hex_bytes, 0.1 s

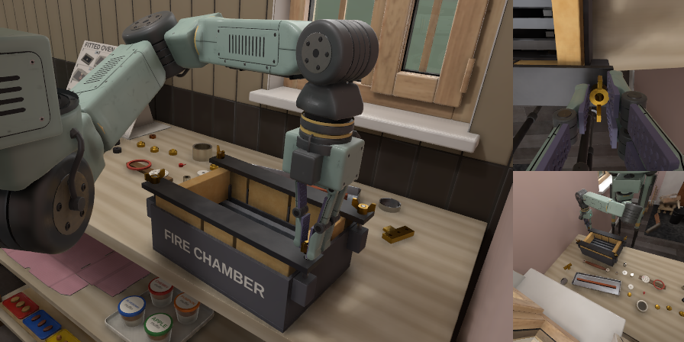R 92 298 454, -1 100 0, 78 1 -63, 15. Base. Camera 463, 2 41 91, 100 -6 0

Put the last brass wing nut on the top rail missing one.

7FE802818800800800FF7800800800
